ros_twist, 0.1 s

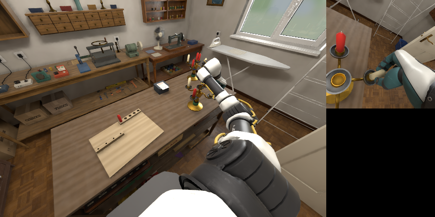R 342 -732 226, 6 1 -100, -35 -94 -3, 14, tips 13 30 125, 21 60 126, 3 59 126, -10 40 66, -21 39 59. Base. Head -37 46. Camera 55 -55 696, 55 -42 -72, -61 -79 0

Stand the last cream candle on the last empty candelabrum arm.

twist: {linear: {x: 0.000, y: 0.000, z: 0.000}, angular: {x: 0.00, y: 0.00, z: 0.00}}
gripper: {position: 0.021}
thumb: {thumb_x: -0.008, thumb_y: -0.025, thumb_z: 0.001}
index: {index_x: -0.008, index_y: 0.027, index_z: 0.002}
middle: {middle_x: 0.001, middle_y: 0.024, middle_z: 0.002}
ring: {ring_x: 0.000, ring_y: 0.000, ring_z: 0.000}
little: {little_x: 0.000, little_y: 0.000, little_z: 0.000}
cmd_vel: {linear: {x: 0.000, y: 0.000}, angular: {z: 0.00}}
head: {pan: 0.00, tilt: 0.00}
